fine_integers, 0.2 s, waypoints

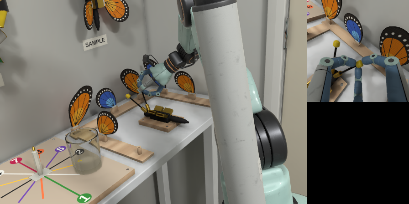R 479 -390 1016, 75 26 -60, 18 -96 -19, 16, tips 0 -13 132, 18 9 134, -12 8 132. Base. Camera -161 582 1445, 48 -79 -38, -87 -48 -9
47859,-39014,101600,-26016,-1191,-12418,1595,0,-1337,13157,1754,883,13382,-1233,839,13181,0,0,0

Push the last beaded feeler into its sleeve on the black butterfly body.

47025,-39369,102301,-26018,-1191,-12427,2915,0,-2337,13157,2354,1283,13282,-2033,1239,13181,12,-3,2
